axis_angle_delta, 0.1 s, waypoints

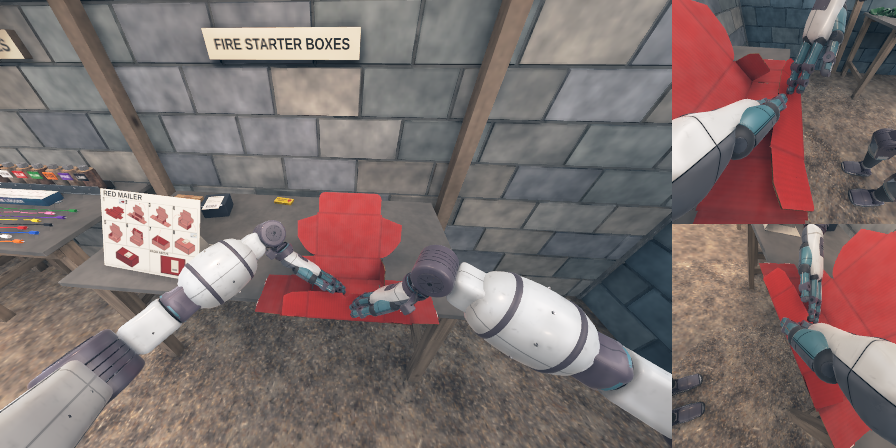R 503 -105 851, -34 -15 -93, 63 70 -34, 36, tips 73 128 92, 38 177 119, 12 190 124. L 605 143 805, -51 -2 -86, -34 92 18, 36, tips 72 -128 92, 38 -178 120, 0 -191 124. Base. Camera 194 7 1456, 78 7 -62, 10 -100 0

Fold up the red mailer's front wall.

right position: 0.7 -0.1 -0.9; rotation: -0.61 0.59 -0.53 2.0; gripper: 3.8; thumb: 0.0 0.1 0.0; index: 0.0 0.0 0.0; middle: -1.0 0.3 -0.3
left position: -0.2 0.6 -1.9; rotation: 0.81 0.57 0.11 9.1; gripper: 2.1; thumb: 0.2 0.0 0.0; middle: -2.1 3.4 2.4
base: 0.0 0.0 0.0
